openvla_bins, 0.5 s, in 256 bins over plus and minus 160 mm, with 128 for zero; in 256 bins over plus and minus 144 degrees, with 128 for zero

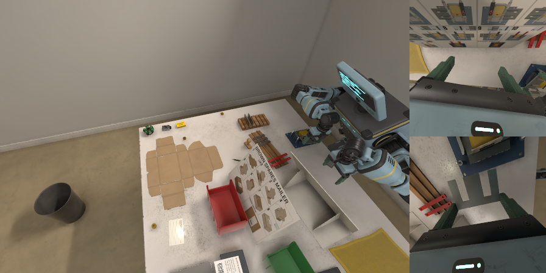R 687 33 1250, -7 64 76, 98 -7 16, 96. L 644 184 988, 4 65 76, -16 -75 64, 100. Base. Camera 1107, -3 -66 -75

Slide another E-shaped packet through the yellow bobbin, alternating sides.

157 131 170 136 128 123 190 128 128 128 128 128 128 231 128 128 128
